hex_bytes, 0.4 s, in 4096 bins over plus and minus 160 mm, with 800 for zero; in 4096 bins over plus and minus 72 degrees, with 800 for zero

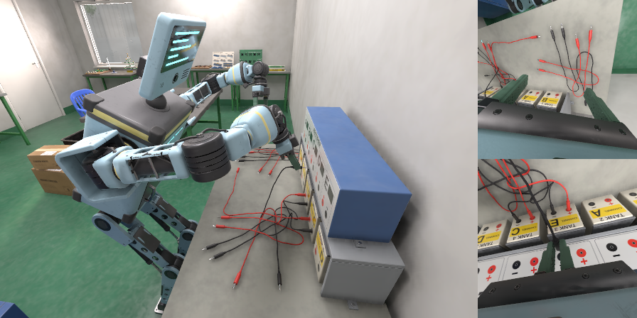R 200 432 681, 51 86 -7, 13 0 99, 11. L 108 375 1147, 0 94 -34, 50 30 82, 110. Base. Camera 1444, -1 51 86, 100 3 0

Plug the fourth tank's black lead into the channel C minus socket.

7FE7FC803800800800FFF800800800800800800000800800800
